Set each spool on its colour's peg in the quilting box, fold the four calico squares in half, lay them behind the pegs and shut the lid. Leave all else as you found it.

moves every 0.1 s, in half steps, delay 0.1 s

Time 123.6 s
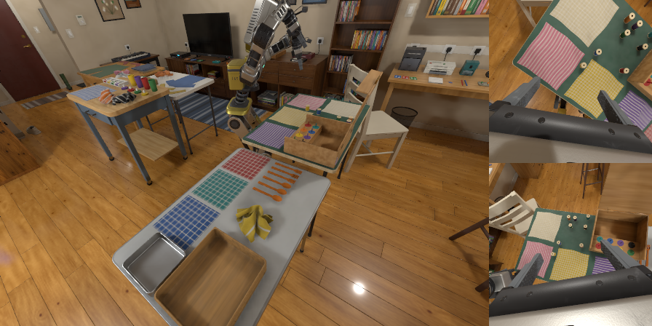C539 R583557581559580487478500402110e520535528 L597604644529596493478500402110e582573719

B509500453
R500500502 B507500465
L500500502 B504500478
hold
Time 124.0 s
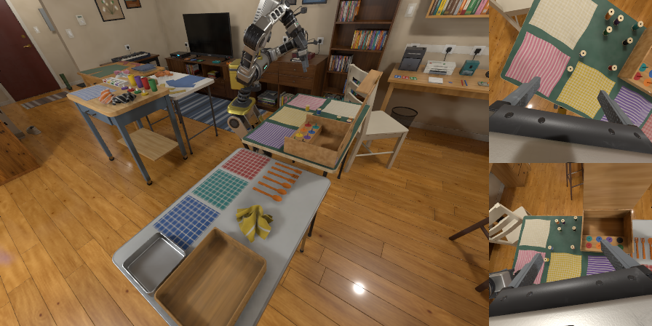C539 R579557570557580479466500406110e509535525 L602604631528596490466500406110e598573705

R500500502 L500500502 B500500499
B500500499
L500500502 B501500496
B501500494
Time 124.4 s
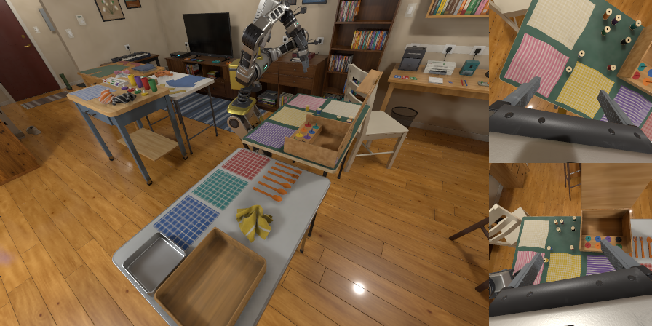C539 R579557569557579479465500406110e508535525 L602604630528595489465500406110e600573703

B502500493
B502500491
B502500490
B502500489
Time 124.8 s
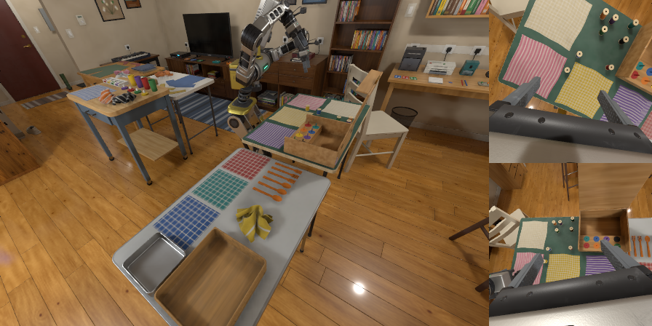C539 R578557567556580478463500407110e506535524 L602604627527595489463500407110e602573701

B502500488
B502500487
B503500485
B503500484
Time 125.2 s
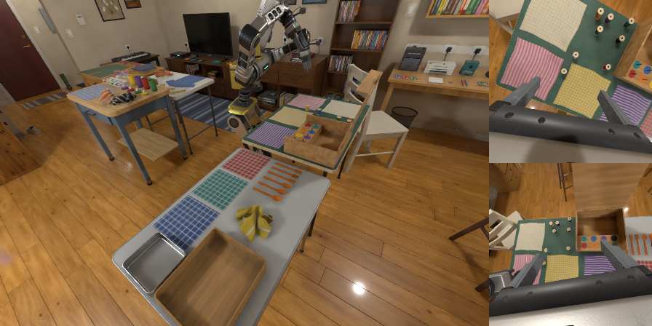C539 R577557564555580475460500409110e503535524 L603604623527595488459500409110e605573697

B503500484
B503500484
B504500483
B504500482
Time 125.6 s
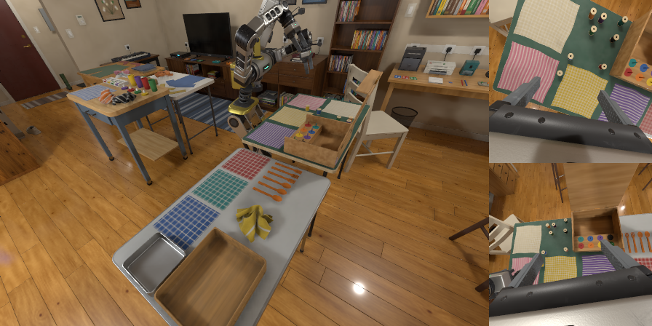C539 R575557560554579473455500411110e500535524 L604604618526595486455500411110e610573692

B503500482
B503500482
B503500482
B504500482
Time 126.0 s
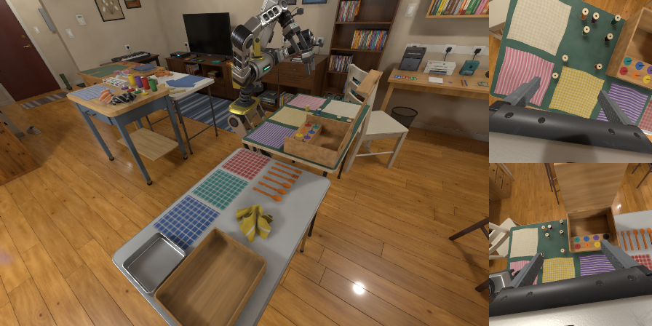C539 R572557556553579470450500413110e496535523 L605604612526595485450500413110e614573686

B504500483
B503500483
B503500483
B503500484
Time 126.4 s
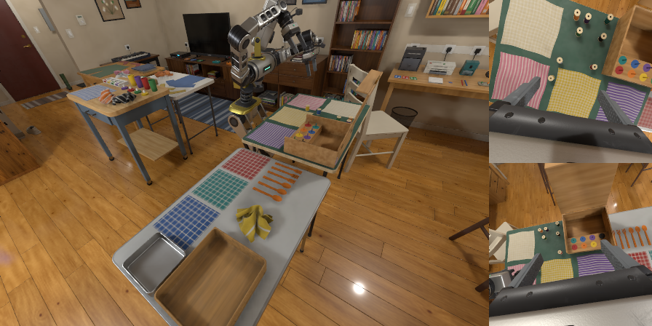C539 R570557552551580467446500416110e492535523 L605604606525596484446500416110e619573679

B503500485
B503500486
B502500487
B502500488
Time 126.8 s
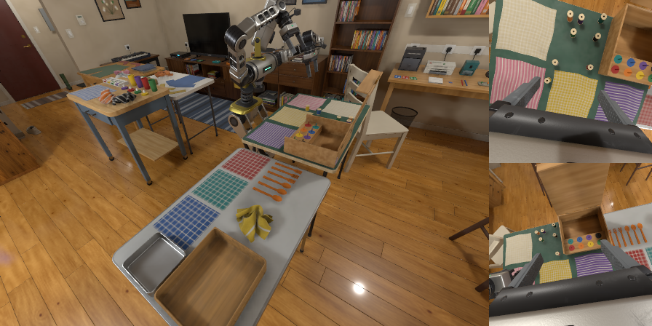C539 R568557548550580465442500418110e488535523 L605604601524595483442500418110e622573673

B502500489
B502500491
B502500492
B501500494
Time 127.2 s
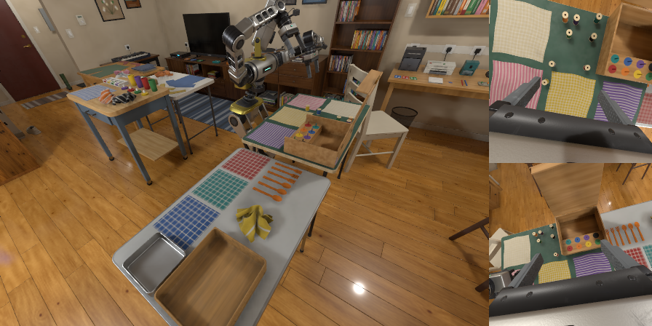C539 R566557546548580464440500420110e485535524 L605604598523596482440500420110e624573669

B501500495
B501500497
hold
hold
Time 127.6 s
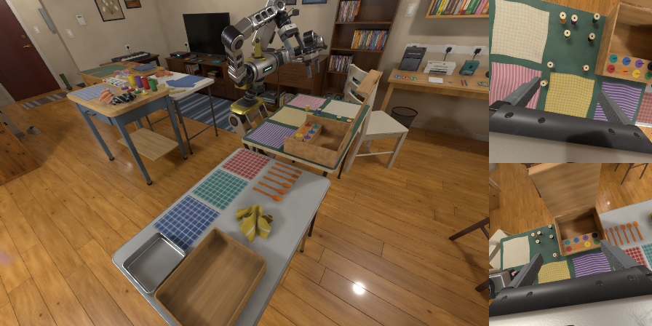C539 R566557545548580463439500421110e484535524 L605604596523595481439500421110e625573667

hold
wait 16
B500500497
B500500493
B500500492
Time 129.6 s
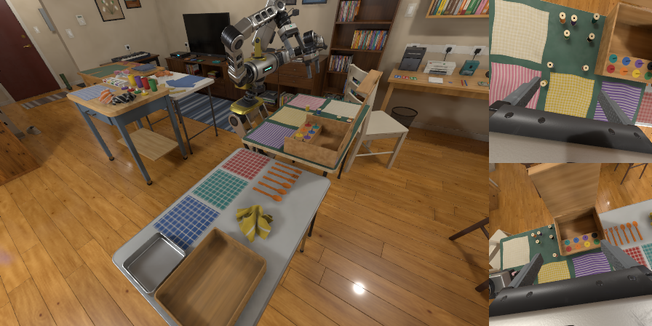C539 R565557545548580463438500421110e484535524 L605604596523595481438500421110e626573667

hold
hold
hold
hold
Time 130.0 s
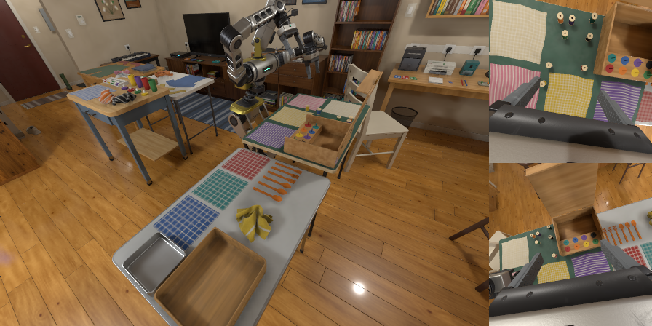C539 R564557544547580462438500422110e483535524 L605604595523595481437500422110e626573665

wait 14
L508512490498506500460
L518524480496512498460
L528538470496520498460
L535548463494526496474
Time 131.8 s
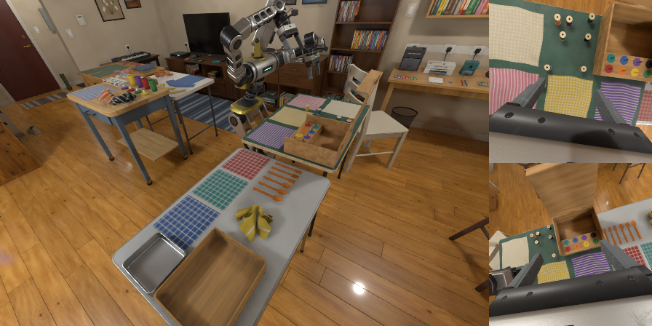C539 R564557544547580462438500422110e483535524 L607606593523595479434499425078e627575665

L539556455492528496500
L541560453492532496500
L543562451492532496500
L545562451490532496500
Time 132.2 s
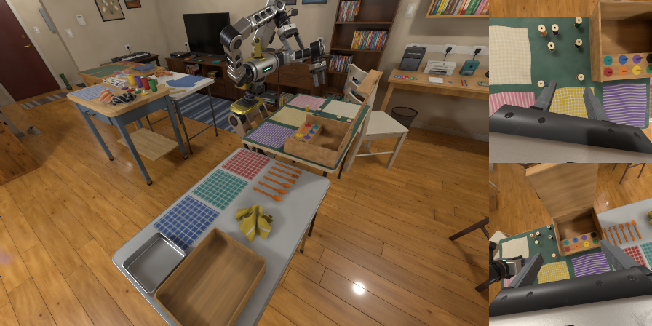C539 R564557544547580462438500422110e483535524 L615618584520593470420498440052e628584666

L545562451490534494500
L545560451490534494500
L543560449490532496500e500530488
L541562451492532496500e500530484
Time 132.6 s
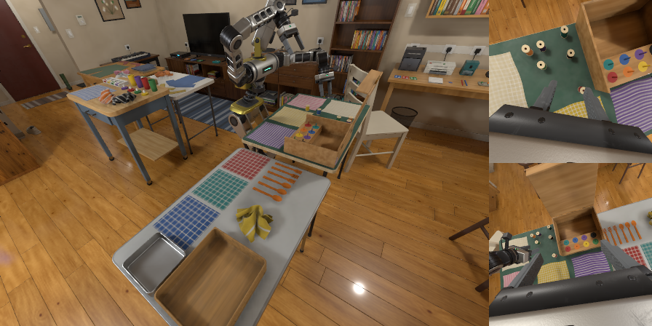C539 R564557544547579462438500422110e483535524 L624631573514591460408498462052e629592665

L539562453490532494500e500528484
L537564453490532496500e498536478
L531564452492526496500e496536470
L525570454496516498500e495536464
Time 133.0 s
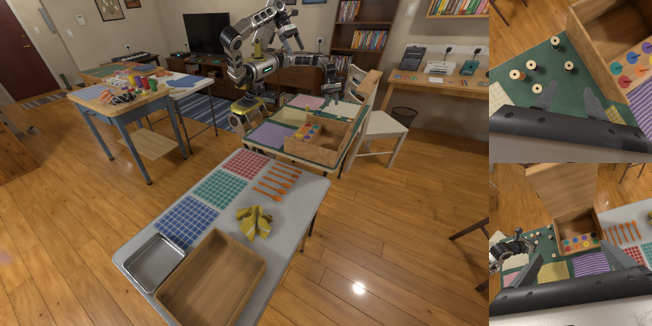C539 R564557544547580462438500422110e483535524 L633644563507588453401499484052e628599661

L515574458498508498500e495532460
L507572464
L502558472
L500540480
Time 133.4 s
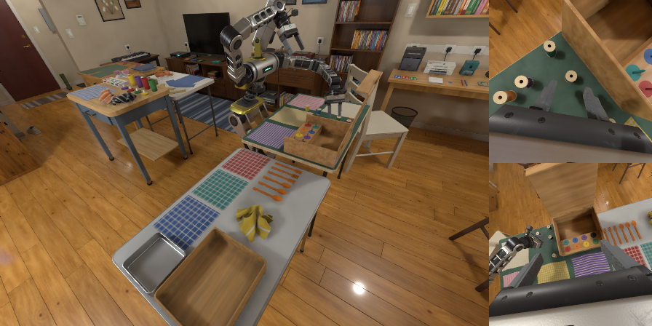C539 R564557544547580462438500422110e483535524 L636660554504587451400500493052e627606653

L500520490
hold
hold
L500500500
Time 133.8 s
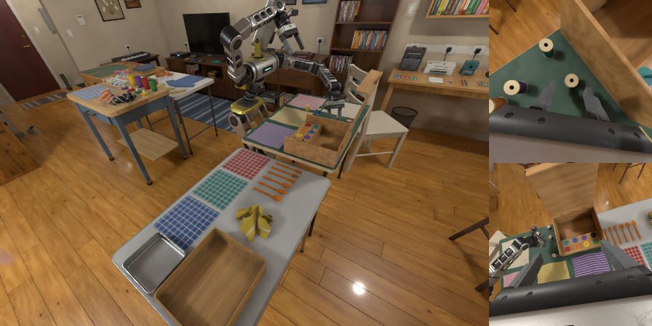C539 R564557544547580462438500422110e483535524 L636665552504587450400500492052e626609650

L500502498
L500512492
L500524486
L500534482
L502536480
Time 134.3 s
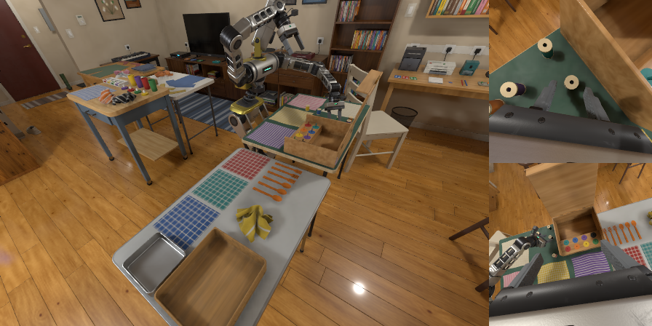C539 R564557544547580462438500422110e483535524 L636668550504587450400500492052e626610649

L500534480
L500526484
L500514492
hold
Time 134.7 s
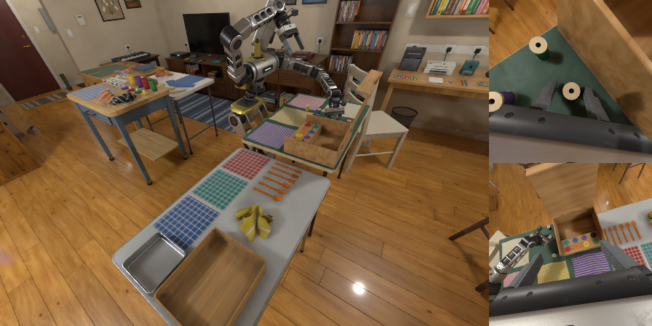C539 R564557544547580462438500422110e483535524 L637675546504587450400500492052e624614644

hold
L500500500500500500460
L500500500500500500460
L500500500500500500460
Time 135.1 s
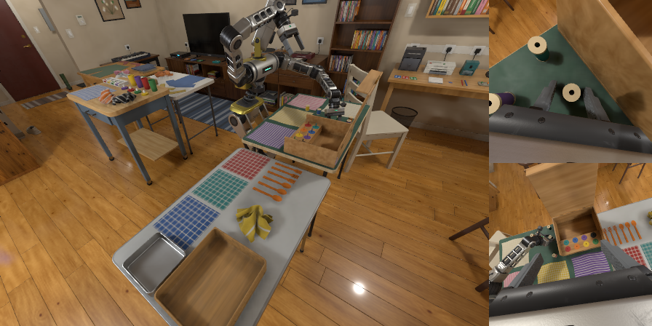C539 R564557544547580462438500422110e483535524 L637675546504587450400500492038e624614643

L500500500500500500474
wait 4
L500482500
L500462500
L502438500
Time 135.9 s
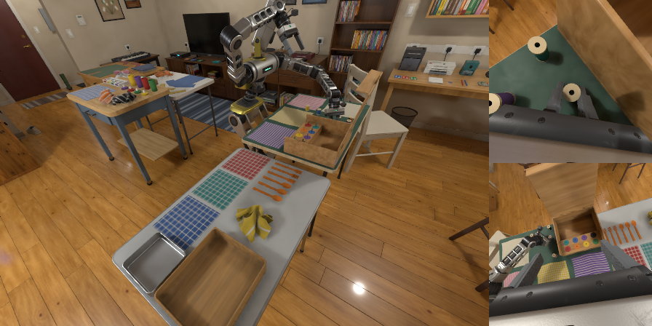C539 R564557544547580462438500422110e483535524 L637674546504587450400500492026e624614644

L500422500e512460506
L500410500e512452504
L496406498e508456500
L482408486e504458488
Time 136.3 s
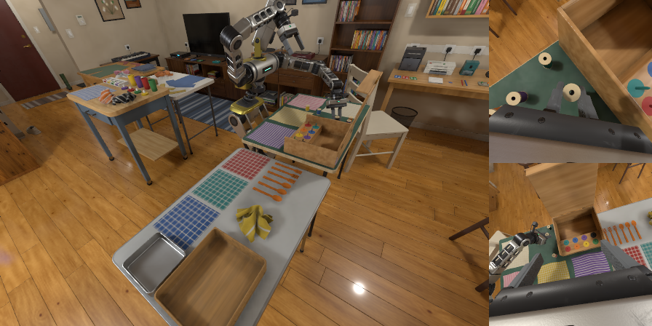C539 R564557544547580462438500422110e483535524 L637659546504587450400500492026e626606645

L466422471500502500500
L443450455500504500500
L429476443500504500500
L423494437500504500500
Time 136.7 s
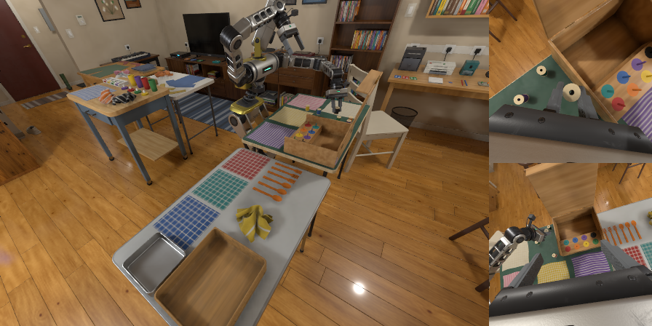C539 R564557544547580462438500422110e483535524 L630642541503587450400500493026e626599640

L423500437500504500500
L421500437500504500500e471492434
L421500437500504500500e467490433
L421498437498506500500e463492433
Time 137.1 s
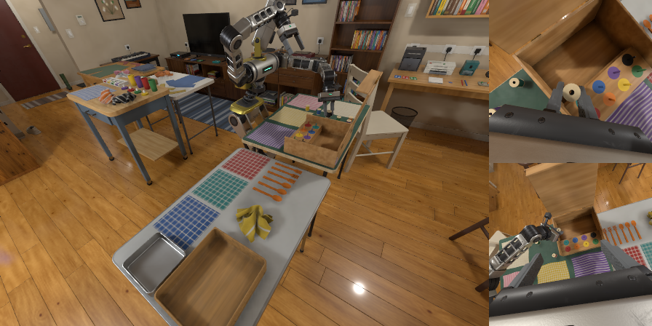C539 R564557544547580462438500422110e483534524 L613642527502587451400500496026e621598626

L421500439
L421498439500504500500
L419500439500506500500
L421500437
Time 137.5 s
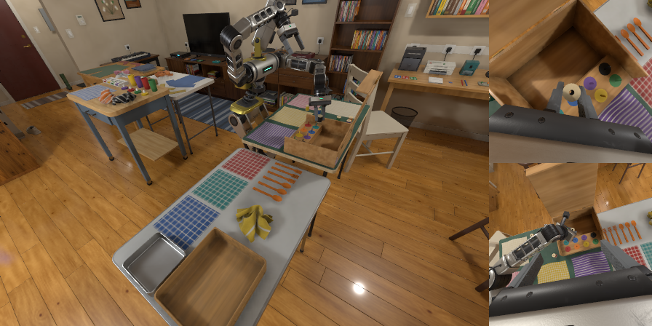C539 R564557544547580462438500422110e483535524 L598642515500587450400500499026e612597611

L425502439498504500500
L435506447498504500500
L445512455500504500500
L459522461
